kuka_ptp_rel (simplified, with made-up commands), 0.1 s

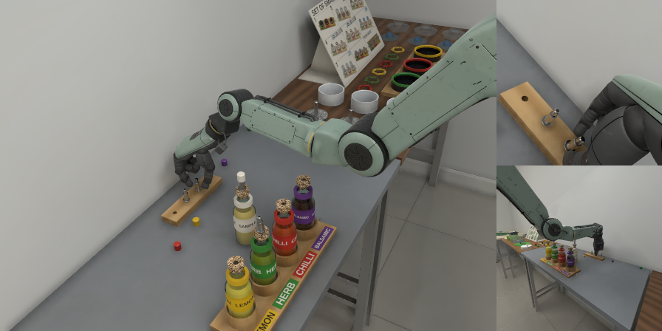R joints -2 30 63 16 -60 -28, 759 86 46, 0 0 -100, 90 43 0, 12, tips 20 34 148, 20 78 150, 8 52 90, -13 49 80. Torso joints 763. Base. Camera -27 702 810, 56 -58 -59, -75 -66 -6

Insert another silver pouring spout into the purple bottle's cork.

PTP_REL {A1 0.05, A2 0.00, A3 -0.20, A4 0.07, A5 0.18, A6 -0.12}
GRIP(7.8)
SET_thumb({thumb_x -0.3, thumb_y 1.7, thumb_z 0.0})
SET_index({index_x -0.4, index_y -1.0, index_z 0.0})
